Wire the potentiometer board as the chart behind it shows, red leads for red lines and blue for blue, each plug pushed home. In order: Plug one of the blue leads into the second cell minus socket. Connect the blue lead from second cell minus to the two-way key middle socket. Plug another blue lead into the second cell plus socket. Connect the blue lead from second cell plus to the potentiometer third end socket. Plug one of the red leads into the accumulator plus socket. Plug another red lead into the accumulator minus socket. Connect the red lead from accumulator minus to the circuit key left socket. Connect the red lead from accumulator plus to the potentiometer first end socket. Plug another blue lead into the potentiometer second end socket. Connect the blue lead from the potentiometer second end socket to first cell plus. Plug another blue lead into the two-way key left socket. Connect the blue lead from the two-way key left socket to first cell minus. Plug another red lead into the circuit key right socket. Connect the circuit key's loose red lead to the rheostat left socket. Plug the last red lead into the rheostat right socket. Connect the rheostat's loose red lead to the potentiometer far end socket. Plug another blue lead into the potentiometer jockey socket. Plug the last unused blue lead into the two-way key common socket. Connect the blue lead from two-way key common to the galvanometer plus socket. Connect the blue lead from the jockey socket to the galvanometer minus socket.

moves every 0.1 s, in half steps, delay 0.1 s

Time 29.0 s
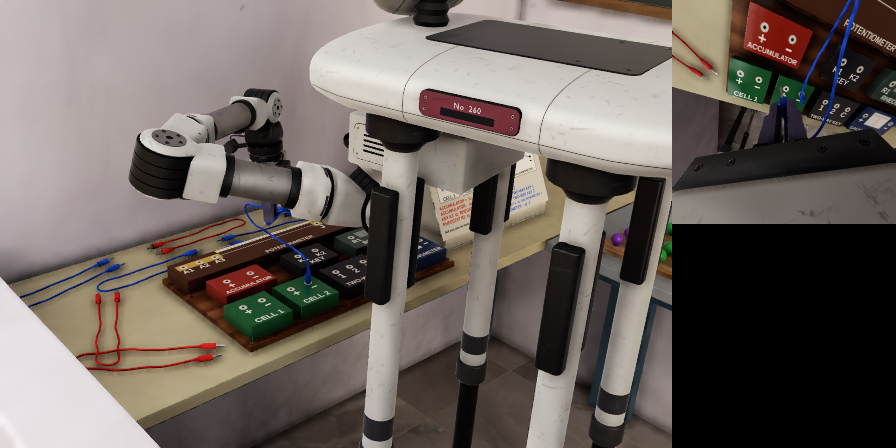C525 R472668617506600497528501596010e438608536

R597522555481556470500
R593530554481558471500
R583540548476558474500
R574546542472558477500
R562550534471560481500
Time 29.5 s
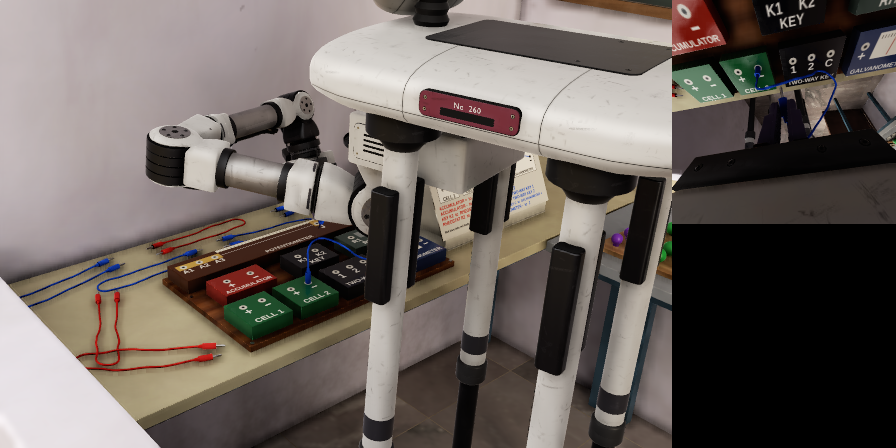C525 R497673632526593472572501569010e436619576

R552554526470560483500e557524634
R540558519468558488500e568492626
R527558512470556493500e575478613
R516554508481540495500e560494580
R507546505490520498500e535502543
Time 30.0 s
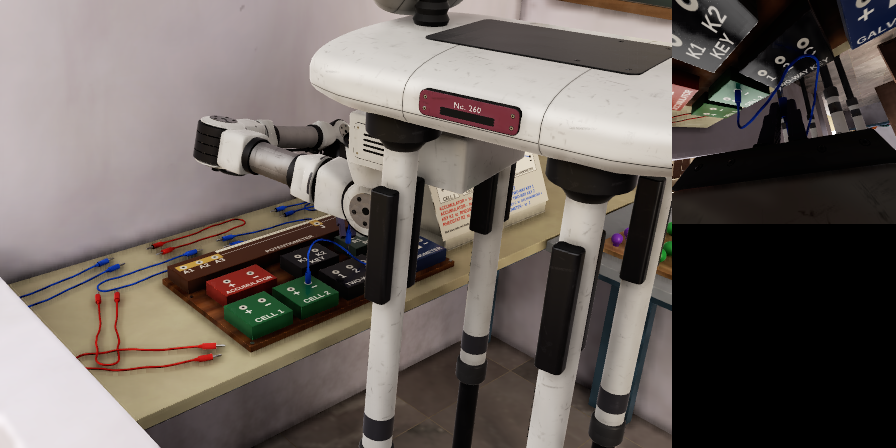C525 R512689639510573432599501516010e452623611

R502528501e516500519
hold
hold
R500500500
hold
